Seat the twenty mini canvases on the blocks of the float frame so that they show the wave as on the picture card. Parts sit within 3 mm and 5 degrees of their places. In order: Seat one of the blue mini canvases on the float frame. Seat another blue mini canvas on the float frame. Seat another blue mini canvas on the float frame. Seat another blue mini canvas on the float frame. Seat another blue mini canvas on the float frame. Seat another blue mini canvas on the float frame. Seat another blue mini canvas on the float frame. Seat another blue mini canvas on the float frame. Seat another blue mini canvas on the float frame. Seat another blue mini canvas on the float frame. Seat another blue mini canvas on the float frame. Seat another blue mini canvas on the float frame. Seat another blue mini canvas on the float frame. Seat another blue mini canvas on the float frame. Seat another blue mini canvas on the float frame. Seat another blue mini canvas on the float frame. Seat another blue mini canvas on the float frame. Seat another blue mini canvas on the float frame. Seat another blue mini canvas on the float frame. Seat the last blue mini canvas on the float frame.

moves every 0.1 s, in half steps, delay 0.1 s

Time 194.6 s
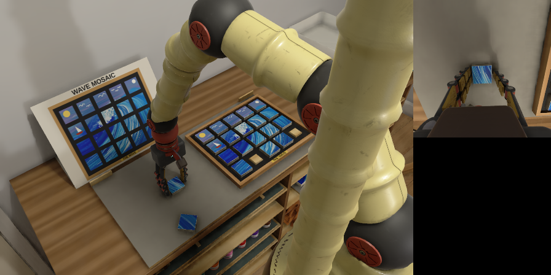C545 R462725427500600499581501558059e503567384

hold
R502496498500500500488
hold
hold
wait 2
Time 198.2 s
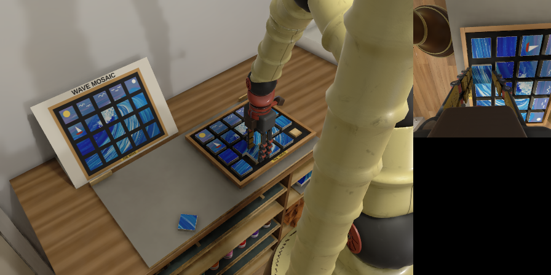C545 R531715450500600500439500579050e544556396

hold
R502504500
R502512500
R502520498
R500520500500498500500
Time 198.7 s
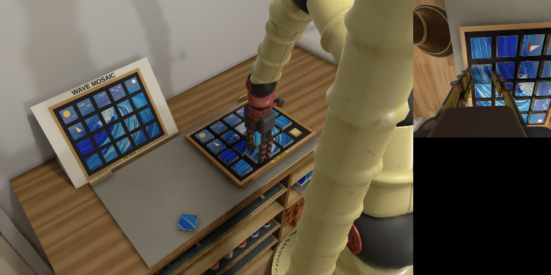C545 R531717450501600500439500579050e544558397

R500516500
R502514498
R502510498
R502506498500500500510
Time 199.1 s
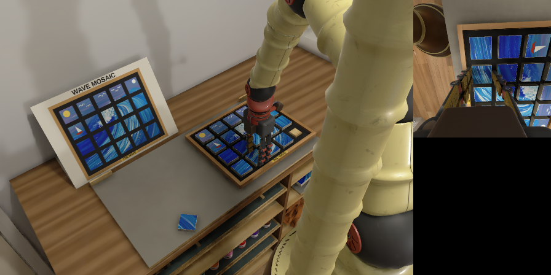C545 R531721450501600500438501579050e543560399

hold
hold
R500498498
hold
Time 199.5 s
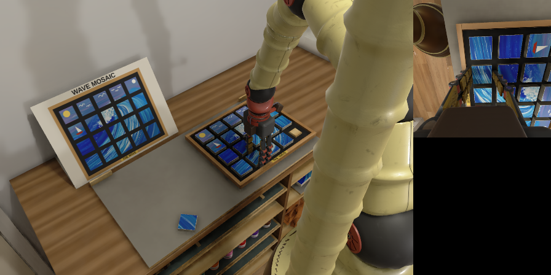C545 R531721450501600500438501579058e543561399

R502498498500500500492
hold
R502500498
hold
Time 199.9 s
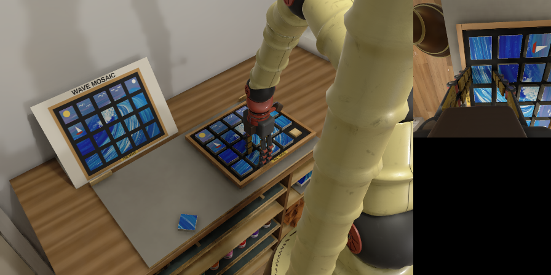C545 R530721450501600499438501579060e543561400

hold
hold
hold
hold
hold
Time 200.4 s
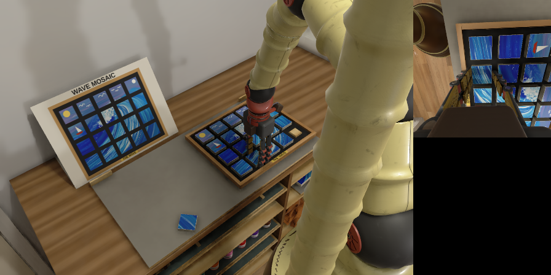C545 R531722450501600499438501579052e543561400

R502480498
R500462498
R497454494502502500500
R489462485500506500507
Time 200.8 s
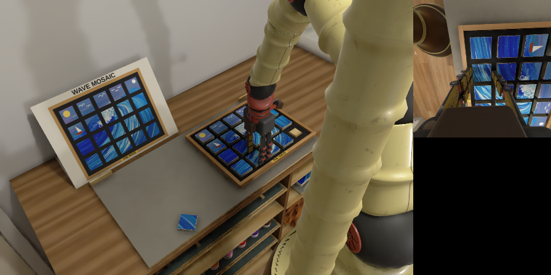C545 R530717450501600500438501579052e544558398

R473468469500512500500
R454474452500520500500
R434480430500528500500
R424486415498532502500
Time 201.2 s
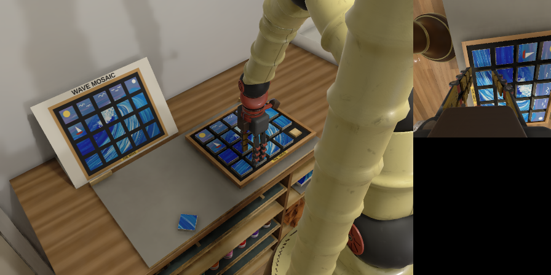C545 R524712443501600500447500585057e541553392

R418492408498534502500
R418496408500536502500
R416498410500536502500
R418498410498536502500
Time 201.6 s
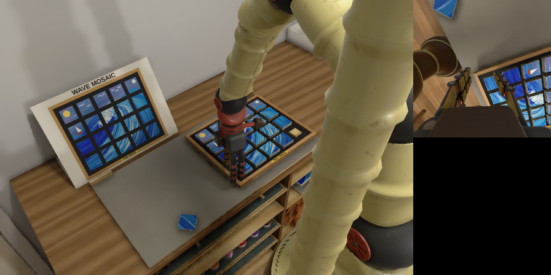C545 R507710425501600501469500595059e532549382

R418498408498534502500
R418498408498534502500
R418504408498536502500
R420512412498534504500
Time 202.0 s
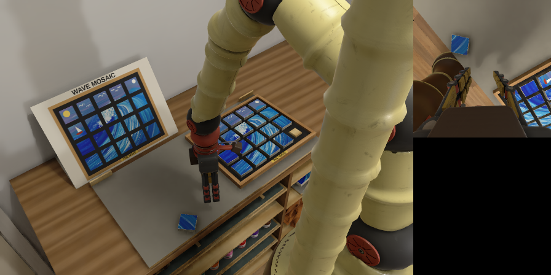C545 R487711405502600500497500600059e519548370

R431520423498530504500
R443526439498524502500
R466524459498516502500
R482518478498508502500
